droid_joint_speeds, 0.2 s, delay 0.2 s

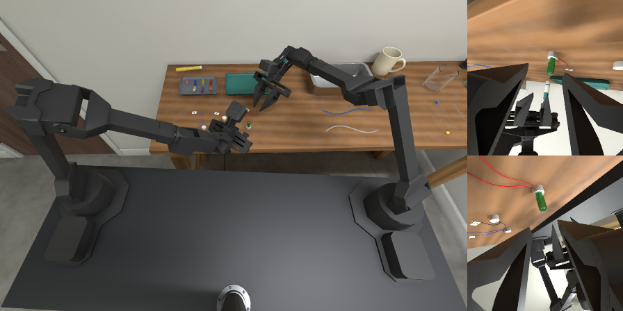R joints 34 47 55 48 96 -104, 399 -63 83, -60 49 -63, -68 -73 7, 28. L joints 75 21 107 -77 33 101, 297 -7 58, 66 -43 -61, 57 82 3, 36. Camera -140 3 640, 50 2 -86, 5 -100 0

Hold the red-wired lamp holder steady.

[0.07, -0.15, 0.45, 0.00, -0.37, -0.30, 0.62, -0.20, 0.19, -0.11, -0.31, -0.19, 0.27, 0.45]
